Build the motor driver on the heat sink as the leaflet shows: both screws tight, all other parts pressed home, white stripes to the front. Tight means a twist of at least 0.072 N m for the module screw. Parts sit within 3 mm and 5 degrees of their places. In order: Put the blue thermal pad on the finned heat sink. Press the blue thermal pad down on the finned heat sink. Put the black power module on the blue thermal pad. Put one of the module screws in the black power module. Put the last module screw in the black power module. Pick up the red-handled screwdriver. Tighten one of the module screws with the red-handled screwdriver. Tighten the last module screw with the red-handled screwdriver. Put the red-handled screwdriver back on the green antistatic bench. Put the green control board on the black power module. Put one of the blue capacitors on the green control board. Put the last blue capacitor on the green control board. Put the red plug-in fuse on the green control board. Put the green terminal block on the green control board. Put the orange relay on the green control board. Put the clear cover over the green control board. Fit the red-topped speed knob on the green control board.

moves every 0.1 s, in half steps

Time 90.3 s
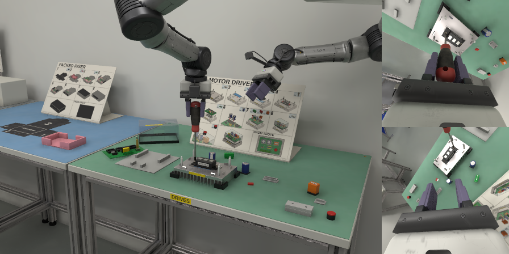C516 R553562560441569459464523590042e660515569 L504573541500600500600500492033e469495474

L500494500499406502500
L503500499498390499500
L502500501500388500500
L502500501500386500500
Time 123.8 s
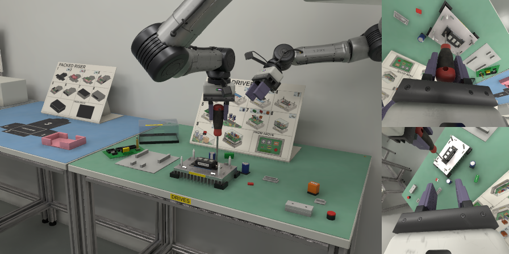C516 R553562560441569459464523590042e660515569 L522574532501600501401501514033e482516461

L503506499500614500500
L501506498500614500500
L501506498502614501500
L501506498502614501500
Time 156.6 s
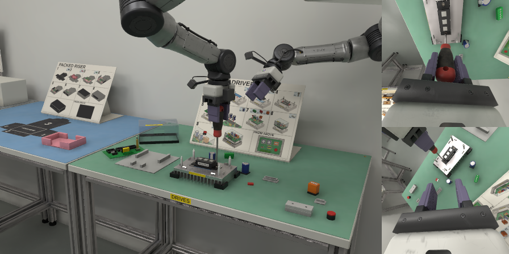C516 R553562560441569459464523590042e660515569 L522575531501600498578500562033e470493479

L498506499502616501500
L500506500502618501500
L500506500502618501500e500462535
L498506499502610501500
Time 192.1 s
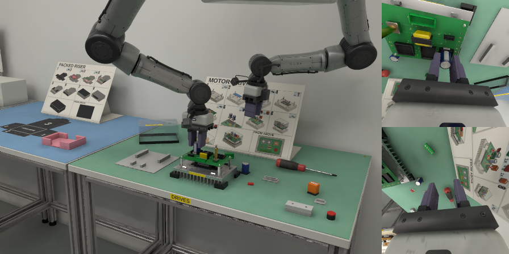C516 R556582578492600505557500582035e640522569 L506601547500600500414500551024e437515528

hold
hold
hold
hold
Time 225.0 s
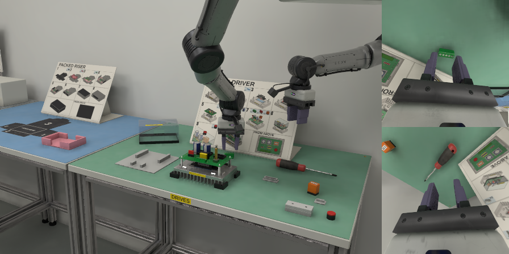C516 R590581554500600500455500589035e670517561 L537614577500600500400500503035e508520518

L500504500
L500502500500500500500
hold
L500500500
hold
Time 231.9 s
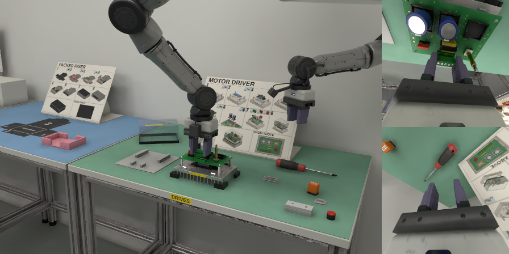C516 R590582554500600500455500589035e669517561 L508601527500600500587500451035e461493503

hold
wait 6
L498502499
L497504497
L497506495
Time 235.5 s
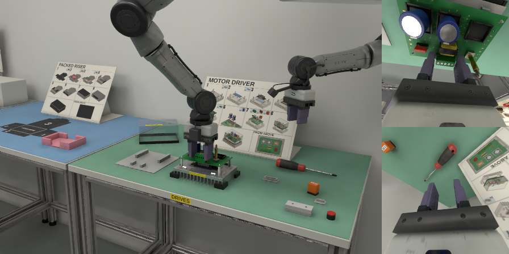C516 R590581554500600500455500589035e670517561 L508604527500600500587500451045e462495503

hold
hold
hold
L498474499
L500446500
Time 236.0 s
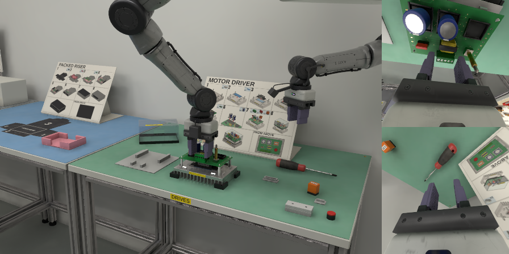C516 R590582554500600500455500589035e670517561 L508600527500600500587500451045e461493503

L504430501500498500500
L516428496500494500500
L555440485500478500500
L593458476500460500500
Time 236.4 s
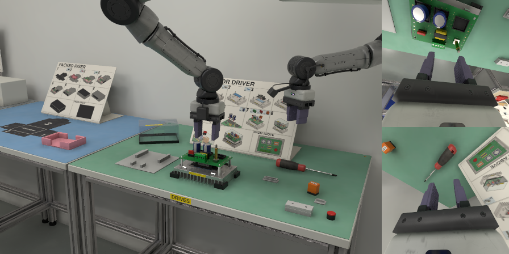C516 R590582554500600500455500589035e670517561 L516586525500600500592500461045e457487501

L618488469498450499500
L623512469500448500500
L621530468500448500500
L619538468500448500500
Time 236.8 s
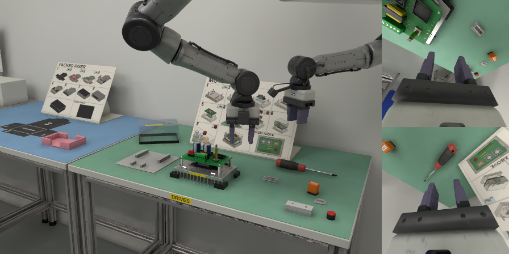C516 R590581554500600500455500589035e669517561 L542590518500600500600500500045e469503503

L616542469500448500500
L616542469501450498500
L616542469501450498500
L616544469500450500500
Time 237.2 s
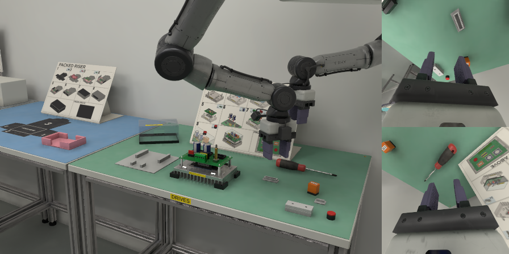C516 R590581554500600500455500589035e669517561 L568599512500600500593500538045e489523500

L614544470500450500500
L609544471500452500500
L589540475502462501500
L566532483502472501500
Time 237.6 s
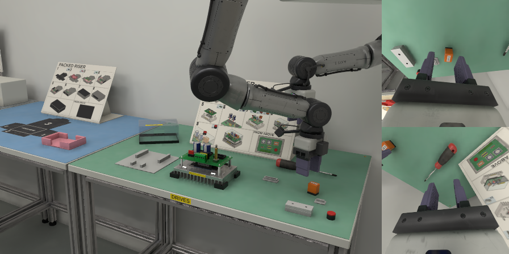C516 R590582554500600500455500589035e669517561 L590608506500600500576500565045e511535492

L535524490500484500500
L511518497
L502510501
L500504500501500498500
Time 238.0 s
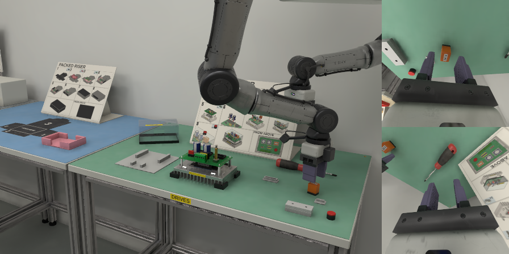C516 R590581554500600500455500589035e670517561 L593612505500600500572500569045e517537490

hold
hold
hold
L504518495
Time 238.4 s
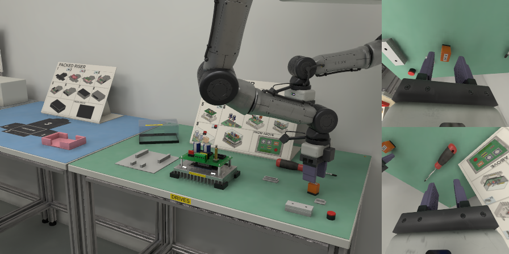C516 R590581554500600500455500589035e670517561 L592612505501600500572499569045e517537490

L503536490
L502534492
L501520498
L500510500
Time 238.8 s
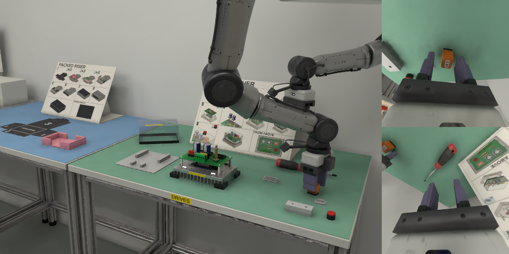C516 R590581554500600500455500589035e670517561 L593618504500600500572500569045e520538488

L500506500
hold
L500500500
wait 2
L500500500500500500467
hold
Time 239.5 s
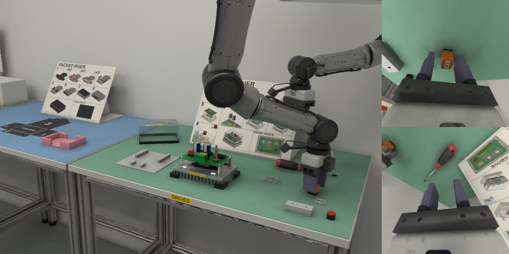C516 R590582554500600500455500589035e670517561 L593619504501600500572500569045e520538488

hold
hold
hold
hold
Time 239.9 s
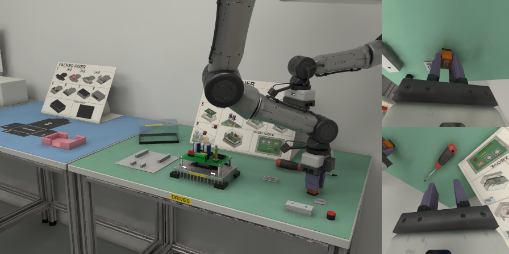C516 R590582554500600500455500589035e670517561 L593619504501600500572500569020e520538488

hold
hold
L496476501500496500500
L485450500500490500500
L453438502499472502500
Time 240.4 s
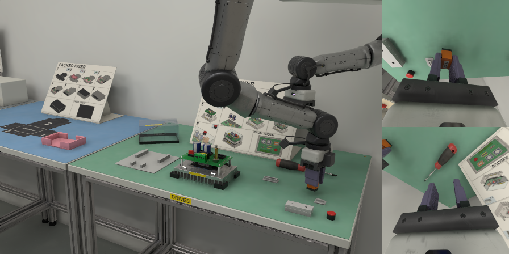C516 R590582554500600500455500589035e670517561 L592613504501600500570499572020e517538488

L424436504499450502500
L403442503500438500500e404484460
L398452504500434500500
L396458506500432500500
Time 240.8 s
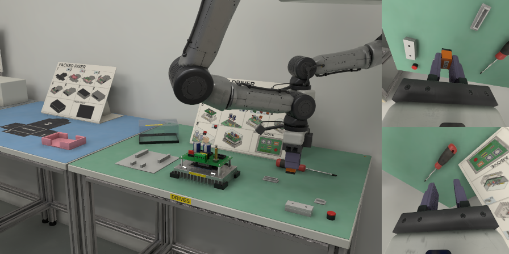C516 R590582554500600500455500589035e670517561 L573601505501600500534500594020e497534480

L396460504500432500500
L396462506499432502500
L396466506499432502500
L396468506500432500500
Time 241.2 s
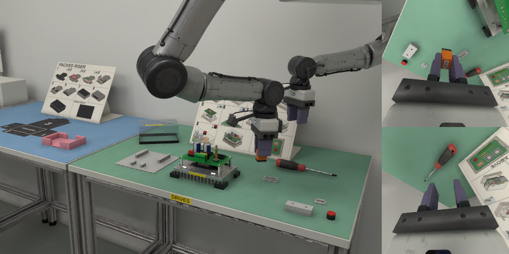C516 R590581554500600500455500589035e670517561 L550592506500600500483500599020e481527466

L396472504500432500500
L398474504500432500500
L400478505500432500500
L398482504499432502500
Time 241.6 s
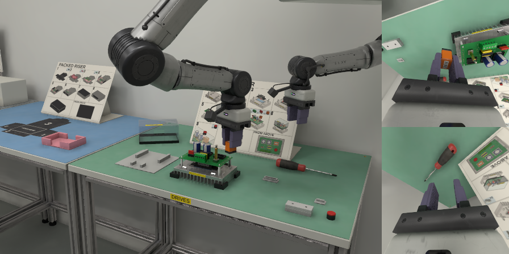C516 R590581554500600500455500589035e670517561 L528586507501600500436500577020e469518454

L398484506500434500500
L398486506500434500500
L398486504500434500500
L413482505500442500500
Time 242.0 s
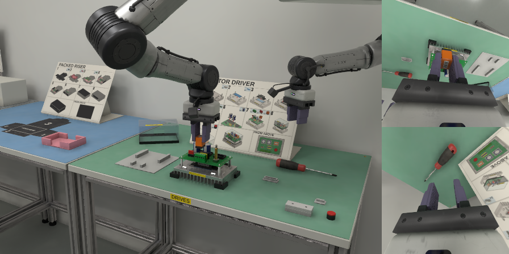C516 R590582554500600500455500589035e670517561 L505583508501600500406501535020e460507446

L433476507499450502500
L484474524499446502500e498498506
L533478544500440500500
L557486553502436501500
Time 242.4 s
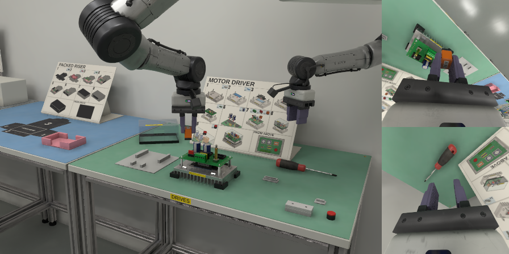C516 R590581554500600500455500589035e670517561 L500578513500600500400500493020e460507446

L559492554502434501500
L557496551500432500500
L557504553499432502500
L557522553499434502500
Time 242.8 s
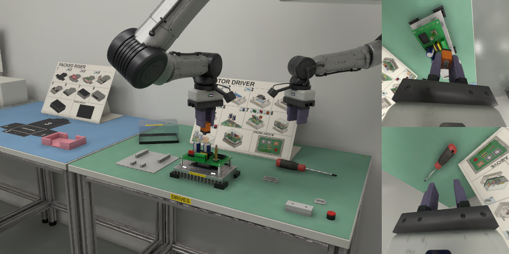C516 R590582554500600500455500589035e669517561 L513577525500600500416500445020e473521454

L555540553500436500500
L547556544502444501500
L536564532502456501500
L521566519502474501500e541522515
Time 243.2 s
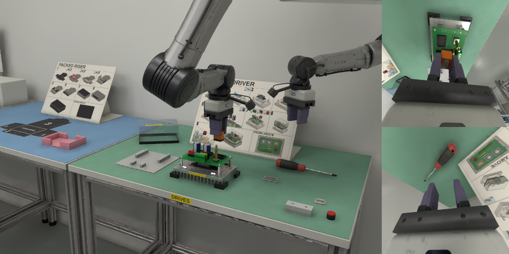C516 R590582554500600500455500589035e669517561 L523589534499600500447500415020e490533460

L508560507
L499540502
L498522499500500500500
L500510500
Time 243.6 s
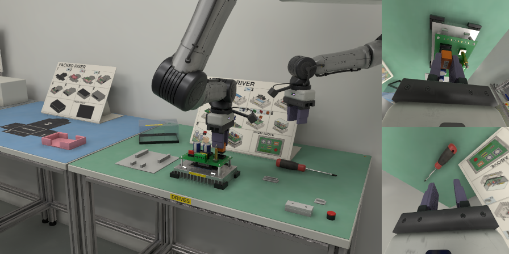C516 R590582554500600500455500589035e670517561 L524598536499600500450500413020e494535462

L500504500
hold
hold
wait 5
L499502502
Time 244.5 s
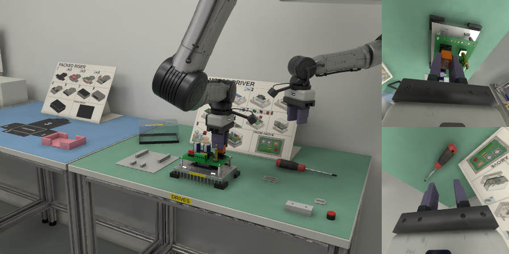C516 R590582554500600500455500589035e670517561 L524599536499600500450500413020e494535462

L499504504498500499500
L499506502
L500508500
L500508500
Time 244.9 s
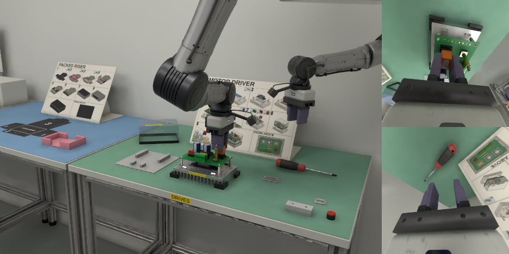C516 R590582554500600500455500589035e670517561 L524600536499600499450499413020e494535463

L500506500
L500506500
L500506500
hold
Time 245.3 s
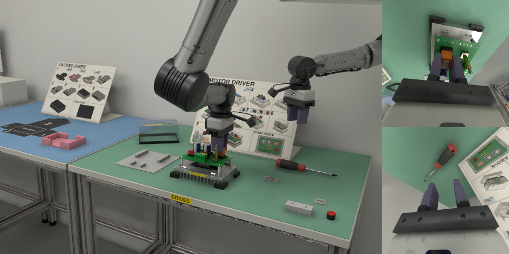C516 R590582554500600500455500589035e670517561 L524601536499600499450499413020e495535463

L500502500
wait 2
L501506498
L503512499
L503516499
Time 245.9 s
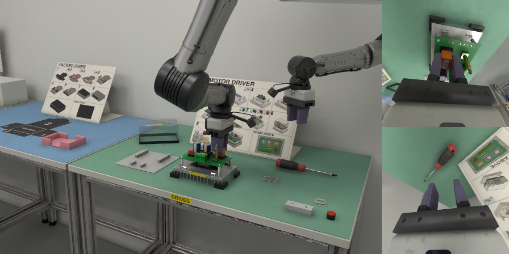C516 R590581554500600500455500589035e670517561 L524602536499600499450499413020e495535463

L501518498
L501518498
L503516499
L503510499
L503504499
L503500499
L503498499
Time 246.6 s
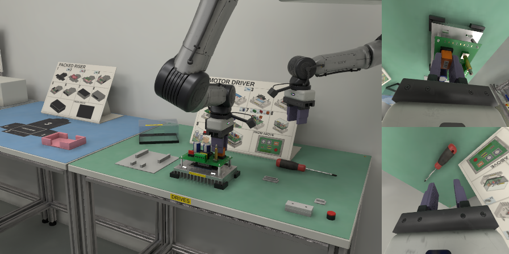C516 R590582554500600500455500589035e670517561 L524602536499600500450499413020e495535463

hold
hold
hold
L500500500
hold
hold
hold
L500500500500500500510
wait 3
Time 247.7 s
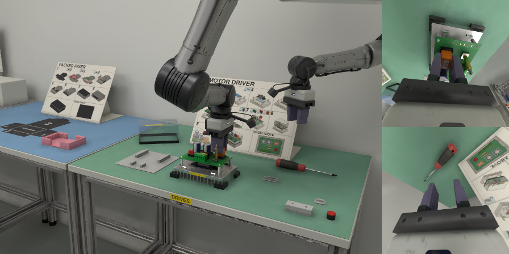C516 R590581554500600500455500589035e670517561 L524602536499600500450499413022e495535463

hold
hold
hold
hold
L501474498
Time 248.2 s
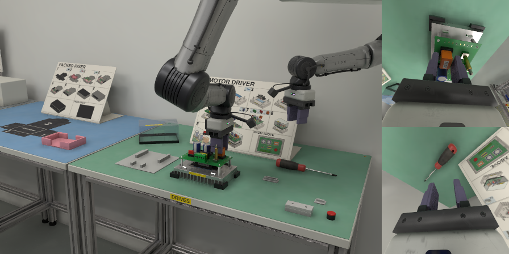C516 R590582554500600500455500589035e670517561 L524601536499600499450499413030e495535463

L500448500
L494432506
L486428517
L479438527501500498500
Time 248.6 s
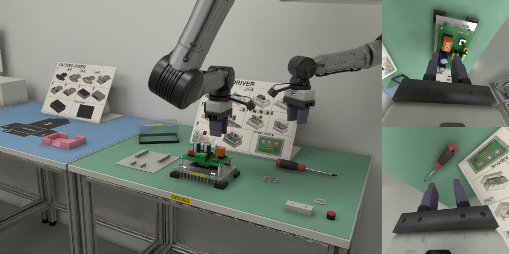C516 R590582554500600500455500589035e670517561 L522586538500600500450500413030e491534463

L475458532
L483480520
hold
L500500500
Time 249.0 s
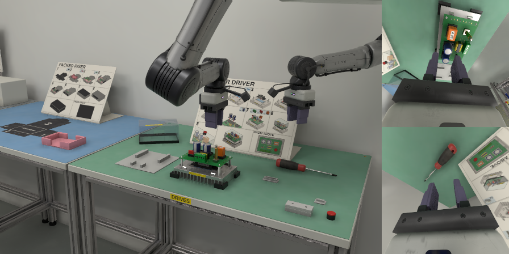C516 R590582554500600500455500589035e670517561 L519582542500600500450500413030e489532466

hold
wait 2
B501501499
B504503495
B508507489
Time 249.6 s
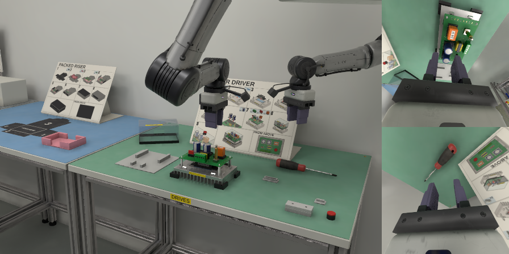C516 R590582554500600500455500589035e669517561 L519582543500600500450500414030e489532467

B513512483
B518515477
B522519472
B525524467
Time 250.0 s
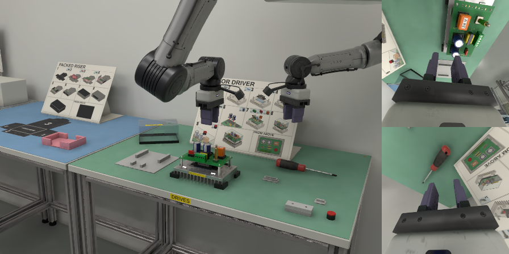C516 R587581559500600500461500592035e667517560 L516582552500600500444500417030e480532479

B528528462
B531532457
B534537453
B536542450
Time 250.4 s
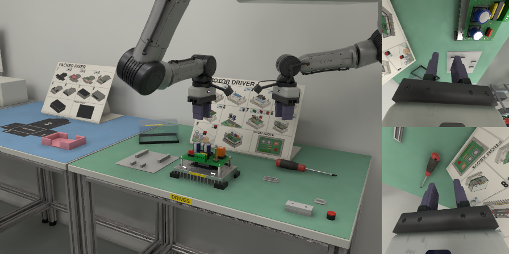C516 R581581567500600500473500596035e660517558 L509582570500600500434500425030e464532501

B536547447
B536551444
B537555441
B536559439
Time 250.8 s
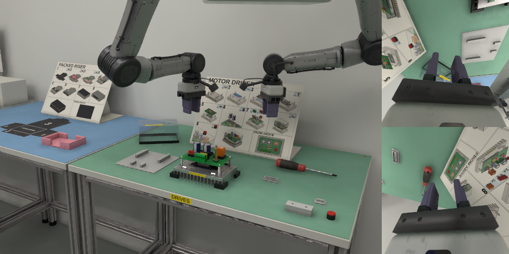C516 R570582577500600500490500600035e647517554 L500583591500600500422500437030e444532532

B533562438
B531564437
B528566437
B524568437
